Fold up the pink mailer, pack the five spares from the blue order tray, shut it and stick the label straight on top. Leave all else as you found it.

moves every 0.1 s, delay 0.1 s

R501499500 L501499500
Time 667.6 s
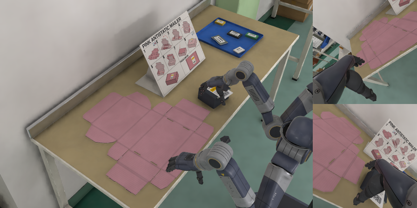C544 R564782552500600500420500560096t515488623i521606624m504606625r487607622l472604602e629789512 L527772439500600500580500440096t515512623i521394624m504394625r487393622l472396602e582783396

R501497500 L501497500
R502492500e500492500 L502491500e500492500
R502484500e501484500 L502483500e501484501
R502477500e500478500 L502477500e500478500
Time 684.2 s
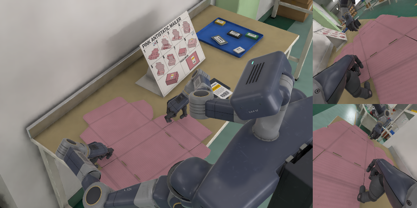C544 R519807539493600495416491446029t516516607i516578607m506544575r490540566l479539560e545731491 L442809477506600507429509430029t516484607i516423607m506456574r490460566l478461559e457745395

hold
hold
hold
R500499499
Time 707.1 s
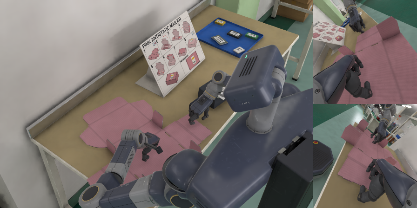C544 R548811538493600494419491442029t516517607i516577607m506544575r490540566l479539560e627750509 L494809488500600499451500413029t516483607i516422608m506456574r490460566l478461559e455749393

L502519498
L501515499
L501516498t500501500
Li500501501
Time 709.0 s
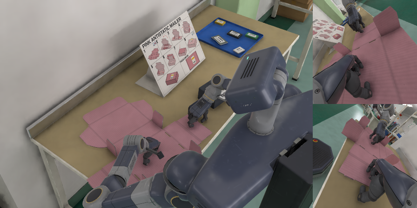C544 R546813536493600495419492442029t516517607i516577607m506544575r490540566l479539560e625751509 L494813489500600501452500412029t516484607i516423607m506456574r490460566l478461559e456750394

R497494498
R498492499e503495502 Li499498502
R497489498e504494503
R495484497t501501499e503494503
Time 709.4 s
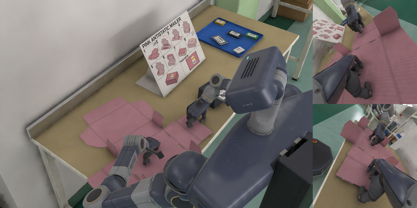C544 R545810536493600496419492442030t516515608i516577607m506544575r490540566l479539560e626750509 L494813489499600501452500412029t516484607i516423607m506456574r490460566l478461559e456750394

R493479495e504493503
R490478492e503493503
R487480489t500503498e501495503 Li499497502
R484483486499500501500e499497502
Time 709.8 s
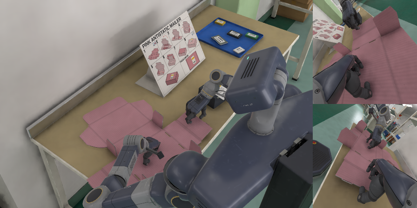C544 R542801533493600496419492442031t516515608i516577607m506544575r490540566l479539560e627747511 L494813489499600501452500412029t516484607i516424607m506456574r490460566l478461559e456750394

R482486485498500502500e497499502 Lt500500501
R481489484497500503500t501503498e496502501
R481493485497500503500e495504500 Li499497502
R487498489 Lt501501501i499497502
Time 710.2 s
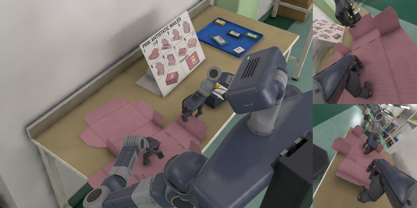C544 R537795528490599494419489443028t516518606i516577607m506544575r490540566l479539560e626746512 L494813488499600501452500412029t516483607i516423607m506456574r490460566l478461559e456750394

R496503497498500502500
R508507507496500504500t500499500
R518511515495500506500t500498500
R521516517495500507500t500497500
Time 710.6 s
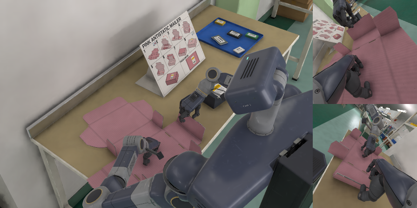C544 R537795529486599491419484443026t516519606i516577607m506544575r490540566l479539560e627748510 L494813488500600501452501412029t516483607i516422607m506456574r490460566l478461559e456750394

R519520516495499507500t501497500
R515523513496499506500e498507496
R511524510497500504500t501498500 Lt501502501
R506524506
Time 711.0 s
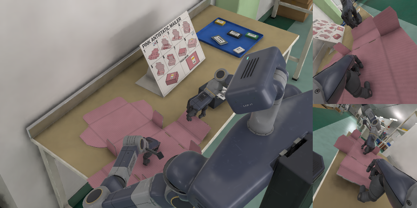C544 R544803535477596485422473444028t517517606i516577607m506544575r490540566l479539560e626752507 L494813488500600501452501412029t516483607i516422607m506456574r490460566l478461559e456750394

R501521502t499499500
R497513498t499500500
R493505495501500499500
R491501494502500498500
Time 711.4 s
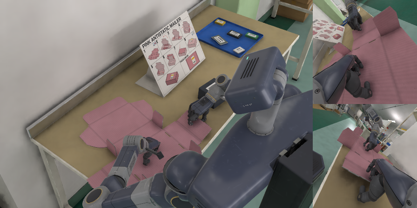C544 R544810535477596484422471444029t516516607i516577607m506544575r490540566l479539560e624755506 L494813488500600501452501413029t516483607i516423607m506456574r490460566l478461559e456750394

R491499494501500497500
R493490495
R493480495501500499500e506492503 Lt501502501
R493475495501500499500e507489505
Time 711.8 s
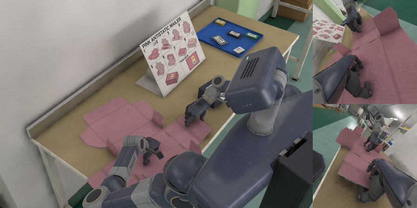C544 R541806532480597486421475444029t516516607i516577607m506544575r490540566l479539560e625753507 L494813488500600501452501413029t516483607i516423607m506456574r490460566l478461559e456750394

R491474494501500498500
R489474492502500497500
R486475490502500497500 Li499497503
R483476487502500497500
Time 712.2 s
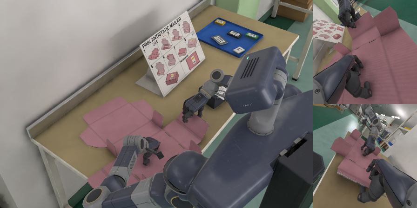C544 R537796529483598488420479443029t516516607i516577607m506544575r490540566l479539560e626749509 L494813489500600501452500413029t516483607i516423607m506456574r490460566l478461559e456750394

R481477485502500497500e496487511 Lt500502501i499496503
R478479483502500496500
R475482481502500496500
R472485478503500496500
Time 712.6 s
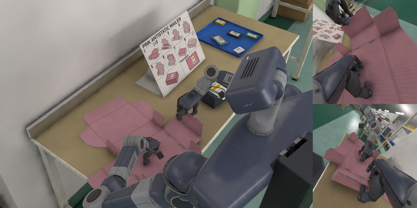C544 R529786522488599492419486442029t516516607i516577607m506544575r490540566l479539560e623744515 L494813489500600501452501413029t516484607i516423608m506456574r490460566l478461559e456750394

R471489477503500496500e480489513
R469494476502500496500e477489513 Lt499502501
R469499476502500497500e474492511
R471503477503500497500e474494509 Li499495502
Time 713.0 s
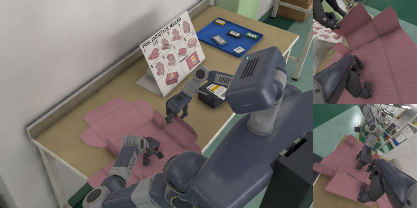C544 R517782511494600496419493442029t516516607i516577607m506544575r490540566l479539560e613739520 L494813489500600501452501412029t516484607i516423608m506456574r490460566l478461559e456750394

R476505481502500498500e477497506
R498502499500500500500e499501500 Lt499502501
R521498519498500503500e522505493
R532499527497500504500e531508489 Lt498503501
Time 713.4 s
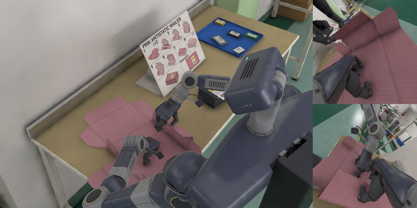C544 R512782507496600498419496442029t516516607i516577607m506544575r490540566l479539560e611739520 L494813488500600501452501412029t516483607i516423607m506456574r490460566l478461559e456750394

R533503528497500504500t501501499e529509488
R531509527497500504500e527511486
R530513526497500504500t501500500e522511486
R528518524496500505500e517513486
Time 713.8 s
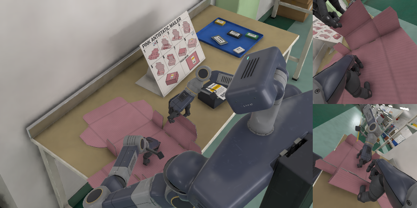C544 R526784519489599493419488442028t517518606i516577607m506544575r490540566l479539560e623743515 L494813489500600501452501412029t515484607i516423607m506456574r490460566l478461559e456750394

R526521522496500505500t500499500e512514486
R524522520496500505500e508513487 Lt499502501
R522516519496500505500t499500500e506509490
R523491517497500504500e510497497
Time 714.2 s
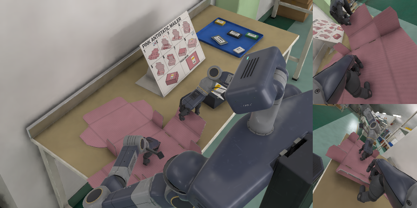C544 R538793529480597486421476444028t517517607i516577607m506544575r490540566l479539560e627749509 L494813489500600501452501412029t515484607i516423607m506456574r490460566l478461559e456750394

R523467515
R515472509
hold
R499500501 Li499495503
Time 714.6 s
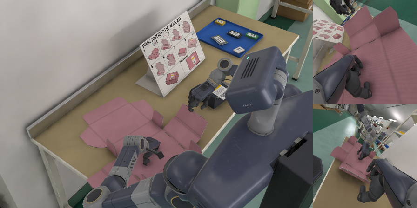C544 R544784533479597486421474444028t516517607i516577607m506544575r490540566l479539560e631745509 L494813489500600501452501412029t515484607i516423607m506456574r490460566l478461559e456750394

hold
hold
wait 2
R499502501
hold
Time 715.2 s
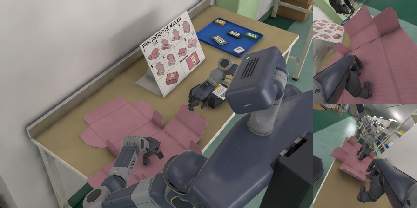C544 R544784533479597485421474444028t516517607i516577607m506544575r490540566l479539560e631745510 L494813489500600501452501412029t515484607i516423607m506456574r490460566l478461559e456750394

hold
hold
R497499473504500497500t501505500i501495500
R495497446509500495500e524504481
R495496434511501494500i501495500e525501481
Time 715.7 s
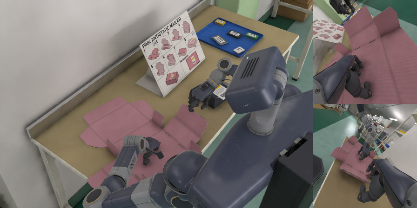C544 R544784525482598490421479443025t516519607i517575607m506544575r490540566l479539560e636746506 L494813489500600501452501412029t515484607i516423607m506456574r490460566l478461559e456750394

R495498436510501494500t500502500i500496500e518499486 Lt498501501i499494502
R495506442509500495500e511501490
R494513449508500496500t500501500
R495519460506500497500
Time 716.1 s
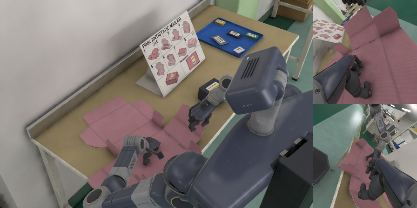C544 R543785499490599506419495442019t516522607i517570607m506544575r490540566l479539560e642747501 L494813488500600501452501412029t515483607i516422607m506456574r490460566l478461559e456750394

R496520471505500498500t500502499i500496499m500500499r500500499l500500499 Li499495503
R498514485t500501500i500499500m501500500r500500499l501500500 Lt498502502
R499505496t500503499i500497499m500500499l500500499
Rt501500500i500502500m500500501r500500501l500500501
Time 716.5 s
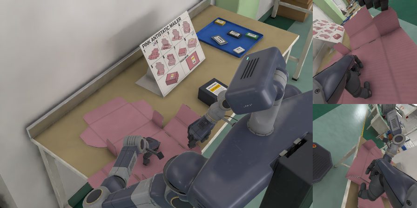C544 R542791489492599512419500442016t517524606i517568607m506544574r490540566l479539559e641749499 L494813488500600501452501412029t515483607i516422607m506456574r490460566l478461559e456750394

Ri500502501 Lt498503502
Rt500499501
Li499496503
hold
R500501502m500500499l500500499
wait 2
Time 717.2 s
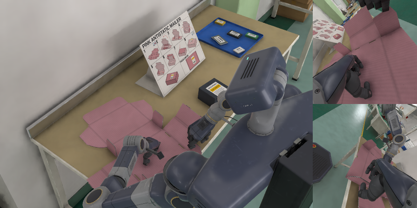C544 R542791489492599512419500442017t517524607i517570608m506544574r490540567l478539560e641749499 L494813488500600501452501412029t515484607i516423608m506456574r490460566l478461559e456750394

R499501501
hold
R499503501t500505500i500495500
R499506501
R499508501t501504500i501495500
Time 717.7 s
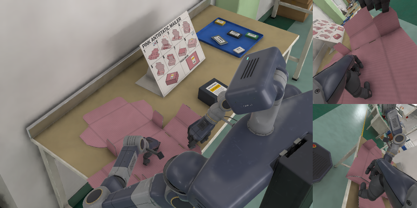C544 R542793489492599512419500442012t517528607i517566608m506543574r490540567l478539559e641749499 L494813488500600501452501412029t515484607i516423608m506456574r490460566l478461559e456750394

R499508501i501495500
R499508501i501495500
R498508502t500502500i500495500
R498508502t500503500i500495500
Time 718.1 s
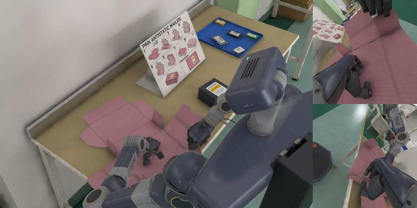C544 R542796489492599512419500442007t518530607i518561608m506543574r490540567l478539559e641751498 L494813488500600501452501412029t515484607i516423608m506456574r490460566l478461559e456750394

R499508501t500504500i501495500
R499509501t500504500i501495500
R499509501t500504499i501495499
R499506501t500500499
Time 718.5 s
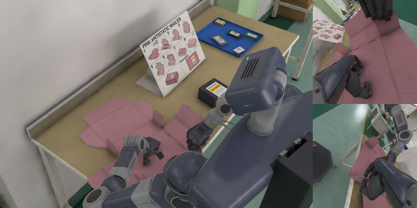C544 R541799489492599512419500442000t518534607i519554608m506544574r490540567l478539559e641752497 L494813488500600501452501412029t515484607i516423608m506456574r490460566l478461559e456750394

R499503501t500504497i500495497m500500499r500500498l501500499
Rt501513492i502489492m500500497r500500497l501500498
Rt503521487i504484487m500500497r500500497l501500497 Li499495502
Rt503521486i504483486m500500497r500500497
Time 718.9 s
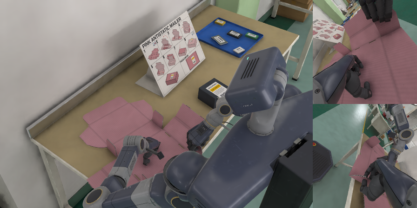C544 R541800489492599512419500442000t518536605i520551606m506544572r490540564l479539557e641752497 L494813488500600501452501412029t515484607i516423608m506456574r490460566l478461559e456750394

Rt503523485i504481486m500500497r500500497l501500498
R497498505499501499500m500500497r500500497l501500498
R491494512498501498500m500500497r500500497l500500498
R486492518497501497500i504481485m500500497r500500497l500500498
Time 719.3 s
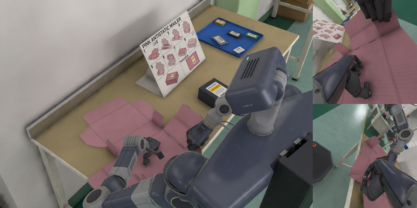C544 R540799491493599510419500442000t517536606i520550606m506546570r490540561l479539555e639752499 L494813488500600501452501412029t515483607i516422607m506456574r490460566l478461559e456750394

R483493521496501497500
R482496522496501498500m500500497r500501497l500501498
R481499523497501498500
R481503523497501498500 Li500497502
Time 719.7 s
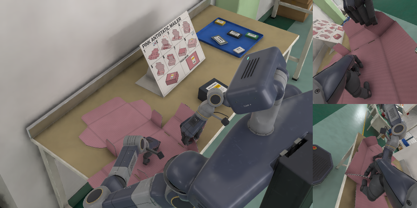C544 R533796498498600504419500442000t518536606i520549607m506547567r490541557l479540552e630751507 L494813489500600501452501412030t514483607i516421607m506456574r490460566l478461559e456750394

R481507522497500498500e479496514 Li500498502
R482512521497500498500m500499498r499501499l500501499 Lt500504502
R483516520497501498500 Li500499503
R485519517497501498500
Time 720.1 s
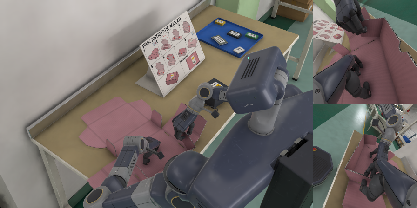C544 R527799505502600498419500442000t519535606i520549606m506548567r490542556l478541551e620749512 L494813489500600501452501412030t514483607i516421607m506456574r490460566l478461559e456750394

R487521514497501498500t502524483r500502499
R489523512497500498500 Li500499502
R490525510497500498500 Lt501500501i500502500
R493522507498501499500 Lt502496500i501505499m500500497r500500498l501500498
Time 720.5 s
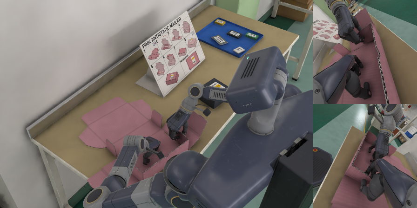C544 R523806510507599492419501441000t520535606i520549605m506549566r490543556l478541551e612750513 L494813489499600502452501412029t513483607i516422607m506456574r490460566l478461559e456750394

Lt502492499i501509498r500500497
R497512503500501501500 Lt504495499i501507499m500500497r500500497l501500497
R501501498502501502500i504483488e511500498 Lt504498500i500502500m500500497r500500497
R505491493503501503500 Lt503500501i499497501m500500497r500500497l500500498
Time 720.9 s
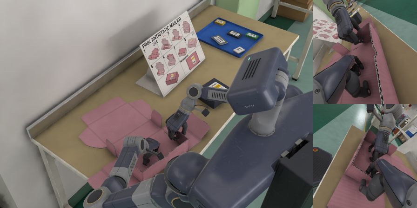C544 R523806510506600495419502442000t520535607i520548605m506548566r490543556l478541551e613750513 L493814488499600500452500412022t514479605i517429605m506456570r490460563l479461556e456750394

R510483487503500504500 Lt502501502m500500497r500500497l500500498
R514481483503500504500 Lt501502502i499496502r500499498l500499498
R516483481503501504500 Ll500499500
R512489485502501503500 Lt500503501i499496502m500500501r499499501
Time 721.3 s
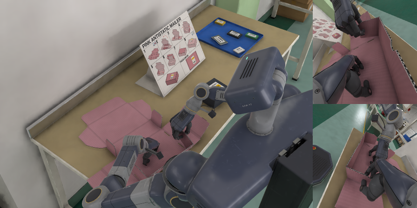C544 R528799504500600501419500442000t518535607i520548606m506548565r490543556l478541551e623750510 L493813488499600500452499412023t515480606i517428606m506456567r491460560l479460554e456750394

R506495492501500501500 Lm500500502r499500502l500500502
Rt503525481i504483485m500499499 Lm500500503r500500502l500501502
Lm500500503r500500502
Li499496502r500500502l501500501
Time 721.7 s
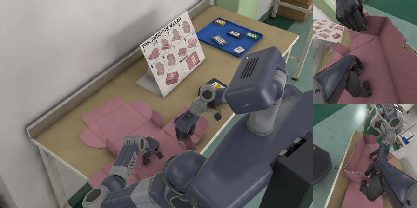C544 R529797502499600502419500442000t519535607i520548606m506547565r490543556l478541551e625750509 L493813488499600500452500413024t515481605i517427606m506456571r490460563l479461557e456750394

Rt501514492i502491493 Lt502494499i500505500r500500501
Rt499500500i500499500m500500501 Lt503485497i502513497m500500499r500499499l500500499
Rt500498500i500501501 Lt504476493i504520492m500500497r500500497l500500498
Rt500497499i499503500 Lt504475492i504518492r500500497
Rt500497499i499504501 Lt502504503i498491505m500501504r500501503l501501503
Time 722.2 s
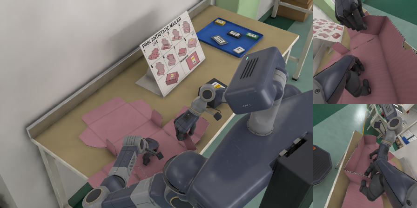C544 R529797502499600502419500442001t518532609i520549607m506547565r490543556l478541551e625750509 L493814488499600500452499412003t516468602i520443600m506456569r490459561l479460556e456750394

Rt500494499i499511501m500499501r500499502l500499501 Lt501511505m500500506r500500505l501501503
Rt499488499i498518501m500497505r500496503l501497503 Lt501514506i496483508
Rt497484503i497523500m500498504r500499505l501498505 Lt502513506i496486506l500500501
Rt497489501m500498506r500499504 Lt503512506i496486506l500500501
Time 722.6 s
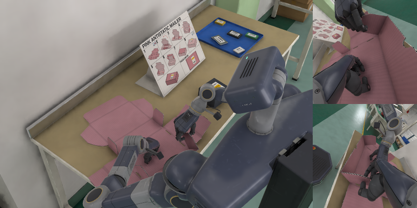C544 R530797502499600502419500442017t518522607i518564608m506545569r490541558l478539553e625750509 L494814489500600501451501413010t515471603i519437604m506456575r490460566l479461558e456750394

Rt498497499i499509500r500501505l500500502 Lt503512506i496487506
Rm500499503l500500502 L500500499500500500500t504513505
Ri500501500r500500502 Lt504513505i497490505
Rm500500501r500500502l501500502 L500503500i497493504
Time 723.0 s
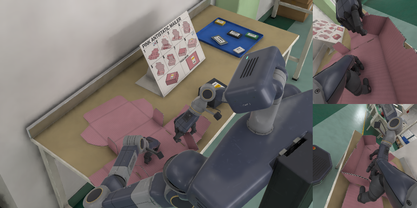C544 R529798502499600502419500442029t515516607i516577608m506544574r490541564l478539557e625750509 L494813490500600501451501413025t519481608i516426609m506456575r490460566l479461559e456750394

Lt501504501
Rl500500502 Lt500502501i498497502
Rr500499501 Lt499500500i498498502
R500499499 L500510496t499498499i499499501
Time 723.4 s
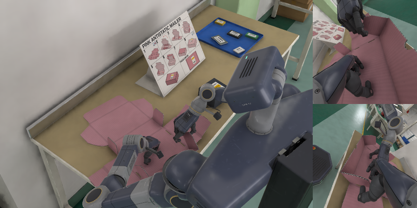C544 R529797502499600502419500442029t515516607i516577607m506544574r490541565l479539559e625750509 L494813490500600502451502413027t519482608i516426609m506456575r490460566l479461559e456750394

R501498498 L499518494498500500500t499497499i499500501
R503488497 L499519493497500501500t498496499i499501502
R504475497501500501500 L500519494i499503502
R495470496501502501500 Li500505502
